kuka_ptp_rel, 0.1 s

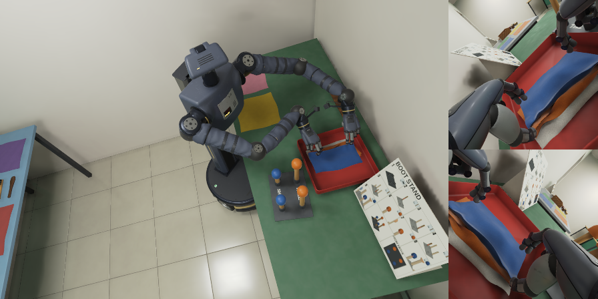R joints 67 -14 -92 70 22 -105 105, 536 124 76, 16 -13 -98, 88 -43 21, 55, tips 15 12 124, 23 82 126, 6 82 125, -10 41 66, -21 39 60. L joints 52 46 -51 72 95 -51 -48, 650 264 76, 16 -13 -98, -59 78 -20, 54, tips 14 -13 125, 23 -82 125, 6 -82 125, -10 -40 66, -21 -39 59. Torso joints 696. Base. Camera 869 -632 1489, -45 30 -84, 78 58 -21

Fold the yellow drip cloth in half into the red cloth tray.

R: PTP_REL {A1 1.45, A2 1.89, A3 0.96, A4 3.59, A5 2.32, A6 -0.20, A7 -1.10}
R: GRIP(55.6)
L: PTP_REL {A1 0.64, A2 2.15, A3 -0.69, A4 4.26, A5 -2.66, A6 -0.40, A7 6.53}
L: GRIP(54.8)
